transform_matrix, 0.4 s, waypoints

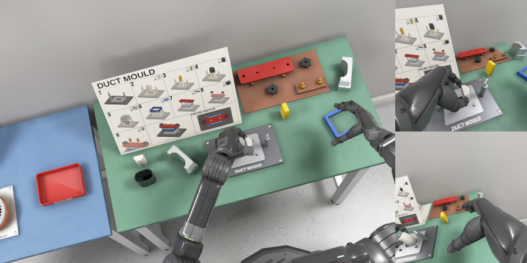R 380 -363 180, 47 57 -67, 77 -64 0, 96, tips 15 -12 123, 21 106 124, 4 106 125, -13 107 122, -28 104 102. L 494 -119 94, -13 -51 -85, -97 25 0, 16, tips 15 -24 125, 15 -65 126, 6 -45 62, -10 -42 56, -22 -42 51. Base. Camera 45 136 1641, 34 -9 -94, -49 -87 -10
right matrix: 0.432 0.768 0.473 0.380 0.517 -0.640 0.569 -0.363 0.739 -0.001 -0.673 0.180; gripper: 0.096; thumb: 0.015 -0.012 0.123; index: 0.021 0.106 0.124; middle: 0.004 0.106 0.125; ring: -0.013 0.107 0.122; little: -0.028 0.104 0.102
left matrix: -0.211 -0.969 -0.129 0.494 -0.827 0.247 -0.505 -0.119 0.521 0.000 -0.853 0.094; gripper: 0.016; thumb: 0.015 -0.024 0.125; index: 0.015 -0.065 0.126; middle: 0.006 -0.045 0.062; ring: -0.010 -0.042 0.056; little: -0.022 -0.042 0.051
base: 0.000 0.000 0.000

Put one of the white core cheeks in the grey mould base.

right matrix: 0.431 0.768 0.473 0.380 0.517 -0.640 0.568 -0.363 0.739 0.000 -0.673 0.180
left matrix: -0.209 -0.969 -0.130 0.495 -0.828 0.246 -0.504 -0.118 0.521 0.002 -0.854 0.088; gripper: 0.001; thumb: 0.017 -0.045 0.119; index: 0.018 -0.046 0.120; ring: -0.011 -0.042 0.057; little: -0.021 -0.042 0.051
